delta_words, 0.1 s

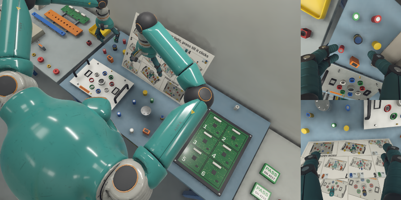R -2 694 501, 0 100 0, -81 0 59, 126, tips 0 -75 146, 12 74 147, -12 74 147. L -211 803 750, 0 100 -1, 99 0 -17, 62, tips 0 45 146, 12 -34 147, -12 -34 147. Base. Camera 897, 2 90 43, 100 -2 0

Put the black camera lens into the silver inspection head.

R right 0 L right 19 down 32 away 10 tipaway 1 cw 3 close 12t500490500i500504500m500504500
